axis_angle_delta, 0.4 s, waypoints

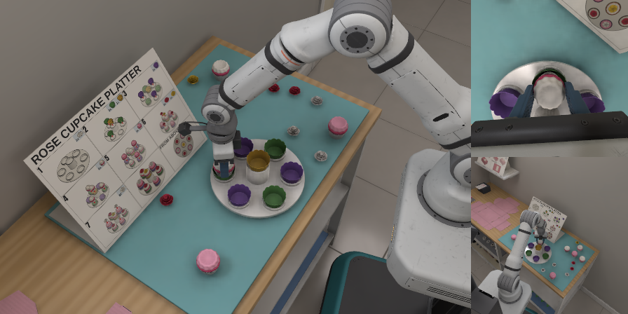R 607 42 70, -1 -1 -100, 41 -91 0, 48. Camera 325 736 1096, 20 -56 -80, -95 -32 -1

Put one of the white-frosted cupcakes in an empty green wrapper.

position: 0.0 0.0 -0.3; rotation: 0.28 -0.96 0.03 0.3; gripper: 7.1
